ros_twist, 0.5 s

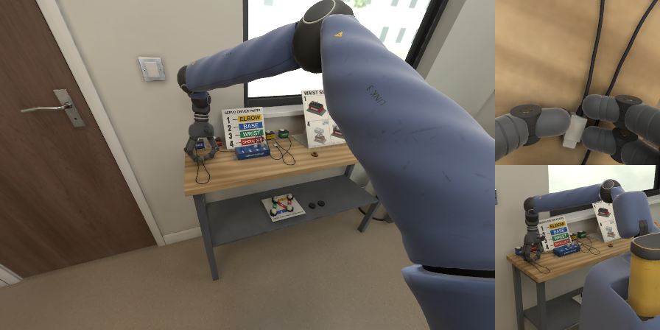R 810 180 7, -17 9 -98, -52 84 17, 9, tips 0 -18 159, 15 13 160, -15 15 160. Base. Head -2 32. Camera 145 -4 396, 84 -3 -54, -4 -100 0

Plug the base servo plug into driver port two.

twist: {linear: {x: 0.003, y: -0.013, z: 0.004}, angular: {x: 0.00, y: 0.00, z: 0.00}}
gripper: {position: 0.000}
thumb: {thumb_x: 0.000, thumb_y: 0.006, thumb_z: -0.003}
index: {index_x: 0.000, index_y: -0.005, index_z: -0.001}
middle: {middle_x: 0.000, middle_y: -0.006, middle_z: -0.002}
cmd_vel: {linear: {x: 0.000, y: 0.000}, angular: {z: 0.000}}
head: {pan: 0.00, tilt: 0.00}
